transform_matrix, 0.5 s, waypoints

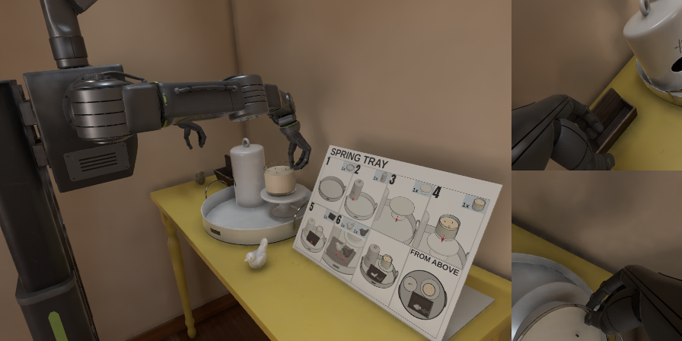R 618 18 161, -37 6 -93, 87 -33 -37, 0, tips 12 33 105, 18 43 104, 2 44 103, -10 38 100, -23 44 92. L 434 421 199, 0 0 -100, -98 17 0, 28, tips 12 -19 105, 18 -60 105, 3 -59 105, -11 -60 102, -23 -62 92. Base. Camera 9 -846 517, 45 83 -32, 86 -50 -10
right matrix: 0.328 0.867 -0.374 0.618 0.942 -0.332 0.055 0.018 -0.076 -0.371 -0.926 0.161; gripper: 0.000; thumb: 0.012 0.033 0.105; index: 0.018 0.043 0.104; middle: 0.002 0.044 0.103; ring: -0.010 0.038 0.100; little: -0.023 0.044 0.092
left matrix: -0.174 -0.985 0.002 0.434 -0.985 0.174 -0.003 0.421 0.002 -0.002 -1.000 0.199; gripper: 0.028; thumb: 0.012 -0.019 0.105; index: 0.018 -0.060 0.105; middle: 0.003 -0.059 0.105; ring: -0.011 -0.060 0.102; little: -0.023 -0.062 0.092
base: 0.000 0.000 0.000

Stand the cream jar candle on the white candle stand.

right matrix: 0.328 0.865 -0.380 0.618 0.941 -0.332 0.058 0.018 -0.077 -0.377 -0.923 0.159; gripper: 0.011; thumb: 0.011 0.025 0.104; index: 0.018 0.052 0.105; middle: 0.002 0.052 0.104; ring: -0.010 0.048 0.101; little: -0.023 0.052 0.092
left matrix: -0.173 -0.985 0.000 0.435 -0.985 0.173 -0.002 0.421 0.001 -0.001 -1.000 0.198; thumb: 0.012 -0.018 0.105
